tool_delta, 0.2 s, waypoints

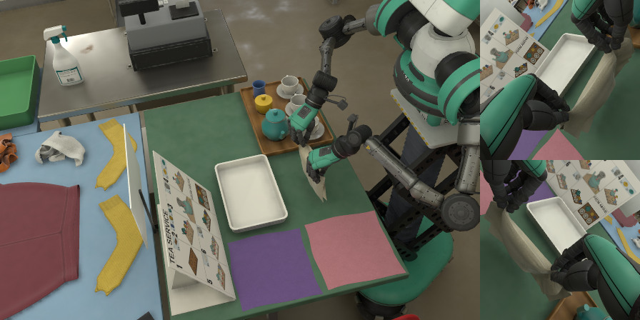R 133 1140 1127, 2 100 0, -80 1 -60, 0, tips 16 41 125, 22 53 126, 4 50 126, -13 47 122, -28 49 109. L 169 1137 978, 0 100 -1, 98 0 -19, 0, tips 15 -41 125, 23 -52 126, 3 -50 125, -13 -47 122, -28 -49 110. Base. Camera 1282, -5 73 68, 100 7 0

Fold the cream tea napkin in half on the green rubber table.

R495511487500500500500t500521492i498488496m500494497r500500500l500500500 L494489487500500500500t502478492i497513495m501504498r500500500l500499499 B500500500
